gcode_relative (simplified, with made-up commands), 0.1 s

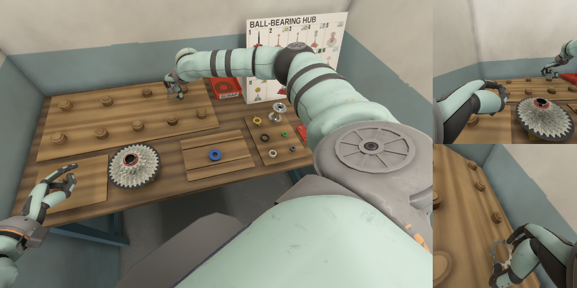R 622 -247 61, 1 0 -100, 99 15 1, 30, tips 13 11 91, 13 68 92, 5 38 53. L 389 110 137, 17 -69 -71, -98 -5 -18, 0, tips 27 -66 80, 24 -92 102, 4 -34 54. Base. Camera 94 -43 578, 41 -34 -84, -58 -81 5

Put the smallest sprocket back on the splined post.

T1 G91 G1 X-13.6 Y17.2 Z4.9 A-0.2 B0.2 C-0.3 S14.0
